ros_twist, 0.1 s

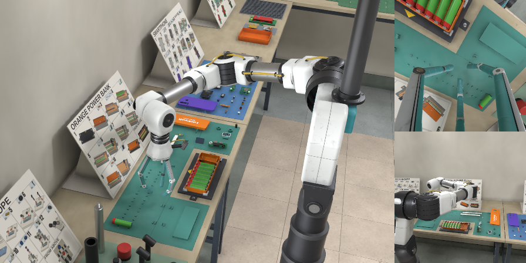R 510 -6 50, 0 -1 -100, -1 100 -1, 39, tips 0 -26 199, 23 13 200, -23 13 199. Base. Camera 65 1356 1227, 20 -81 -55, -96 -27 6

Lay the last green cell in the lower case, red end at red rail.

twist: {linear: {x: 0.122, y: 0.261, z: 0.008}, angular: {x: 0.00, y: 0.00, z: 0.00}}
gripper: {position: 0.039}
thumb: {thumb_x: 0.000, thumb_y: 0.000, thumb_z: 0.000}
index: {index_x: 0.000, index_y: 0.000, index_z: 0.000}
middle: {middle_x: 0.000, middle_y: 0.000, middle_z: 0.000}
cmd_vel: {linear: {x: 0.000, y: 0.000}, angular: {z: 0.00}}
